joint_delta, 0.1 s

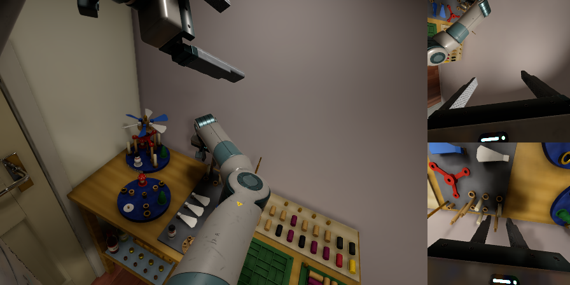R joints 79 -6 -90 52 -114 70 -129, 783 124 914, 34 7 -94, -19 98 0, 44. L joints 135 18 -75 117 77 -94 46, 518 -38 1504, 87 -20 -44, 46 64 61, 128. Torso joints 762. Base. Camera 163 -259 1610, 66 40 -63, 60 -79 12

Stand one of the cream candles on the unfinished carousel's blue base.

R498501498503496497504500 B500500500
